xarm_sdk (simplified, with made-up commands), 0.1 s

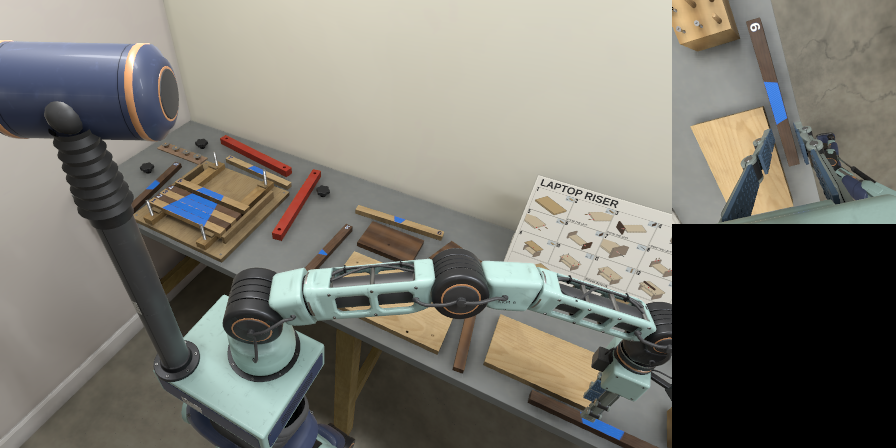R 304 -640 90, 0 0 -100, -100 0 0, 36. Base. Camera -329 -354 991, 64 34 -68, 48 -88 2
arm.set_servo_cartesian([303.6, -640.2, 89.7, 179.8, -0.1, -89.9])
arm.set_gripper_position(223)
base.move(0.0, 0.0, 0.0)

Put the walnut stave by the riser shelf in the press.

arm.set_servo_cartesian([303.3, -640.4, 89.7, 179.8, -0.1, -89.9])
base.move(0.1, -29.0, -0.1)
